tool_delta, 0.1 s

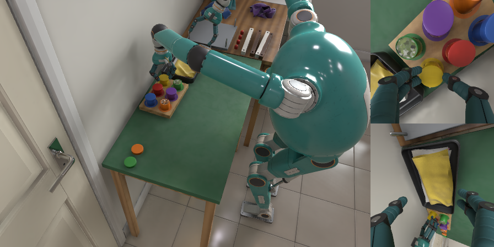R 88 872 1325, -48 86 -17, 82 38 -43, 100, tips 0 -59 146, 12 58 147, -12 57 147. L -92 942 1093, 2 100 -1, -90 1 -43, 38, tips 0 28 145, 12 -27 146, -12 -28 146. Base. Camera 1009, 1 76 65, 100 -1 0

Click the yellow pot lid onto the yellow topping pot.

R500500500500500500501t500500500i500500500m500500500 L500500500500500500501t500502500i500498500m500498500 B500500500
